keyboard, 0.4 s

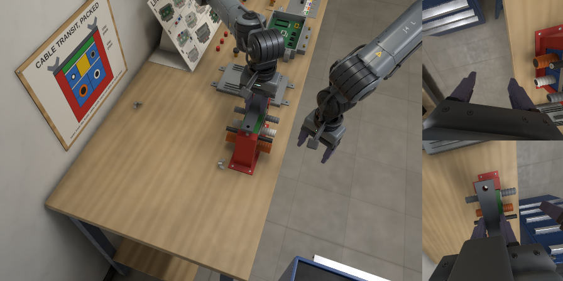R 126 699 615, 0 100 0, 94 0 -35, 31. L 290 773 519, 0 100 0, -72 0 70, 70. Base. Camera 894, 0 81 58, 100 0 0

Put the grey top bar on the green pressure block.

R> d2 f1 s1 x31
